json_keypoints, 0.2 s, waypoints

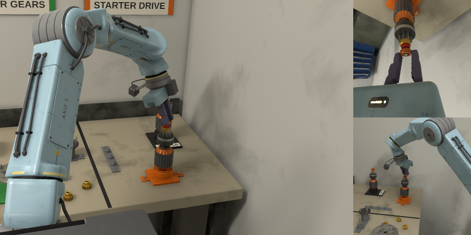R 483 -388 187, -24 -29 -93, 77 -64 0, 22. Camera -551 19 688, 84 -35 -41, -35 -93 8
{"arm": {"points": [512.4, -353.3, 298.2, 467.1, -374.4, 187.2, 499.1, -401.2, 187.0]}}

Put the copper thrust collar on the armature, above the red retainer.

{"arm": {"points": [512.3, -353.4, 294.2, 475.1, -381.3, 183.1, 490.9, -394.4, 183.0]}}
